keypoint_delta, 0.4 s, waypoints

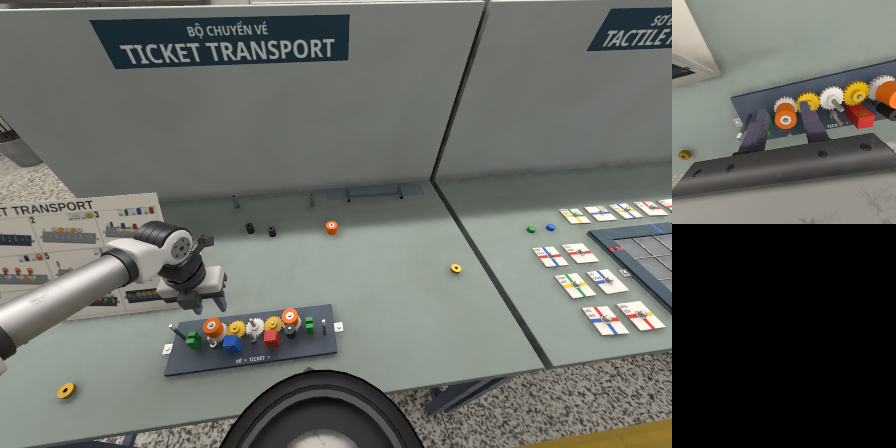R -283 558 277, 0 100 0, 99 0 13, 43. Base. Camera 1470, 0 72 69, 100 0 0

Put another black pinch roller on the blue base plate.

R500490666505499502495499500 B500500500
